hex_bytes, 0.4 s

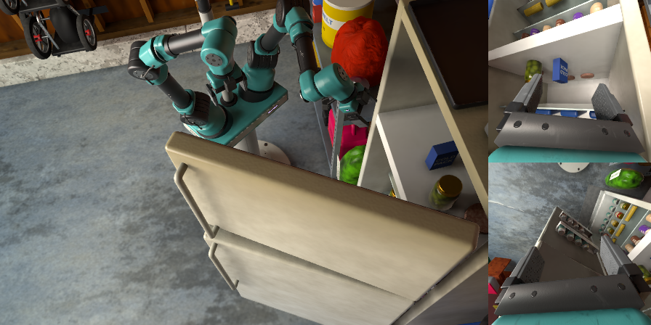R -188 1051 852, 0 100 0, 88 0 48, 94. L 253 1189 832, 62 77 -16, 39 -12 91, 83. Camera 1742, -11 87 49, 99 13 0

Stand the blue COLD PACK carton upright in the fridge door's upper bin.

80080080080080080000062F658BE77125AF60F1DF
